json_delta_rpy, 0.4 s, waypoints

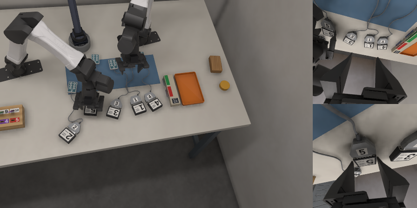R 352 -60 821, 43 -20 -88, 40 92 -1, 65. L 306 133 957, 48 -9 -87, 17 99 -1, 66. Camera 887 -165 1984, -35 30 -89, 39 91 15

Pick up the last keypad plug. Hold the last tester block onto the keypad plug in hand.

{"right": {"position": {"x": -12.4, "y": -10.5, "z": 75.2}, "rotation": {"roll": 1.0, "pitch": -1.0, "yaw": -0.3}}, "left": {"position": {"x": -0.2, "y": -0.1, "z": 0.0}}}
